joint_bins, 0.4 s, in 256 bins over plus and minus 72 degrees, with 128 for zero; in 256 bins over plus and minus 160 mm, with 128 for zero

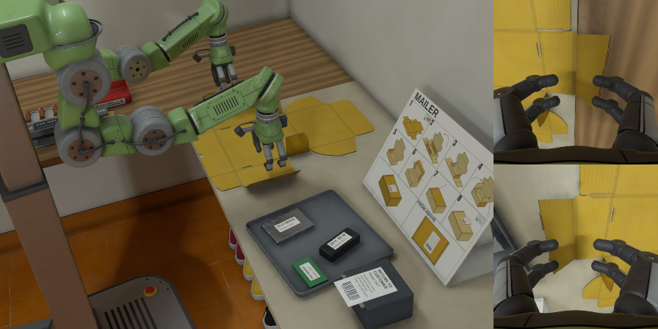R joints 5 -17 85 36 55 -129 -39, 514 -195 88, 2 15 -99, 12 98 15, 47, tips 19 -31 133, 18 32 131, -18 31 131, -18 -35 133. L joints 8 11 48 50 67 -145 -44, 571 234 89, -2 -14 -99, 12 98 -15, 46, tips 18 30 133, 18 -31 131, -18 -32 131, -18 33 132. Torso joints 706. Base. Camera -62 -1528 1134, 29 75 -59, 90 -42 -10

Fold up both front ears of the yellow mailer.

118 90 139 152 122 135 133 95 128 127 127 128 128 128 128 128 128 128 130 127 125 91 147 149 130 123 135 95 129 129 127 128 128 128 128 128 128 128 128 128 128 128 128 128
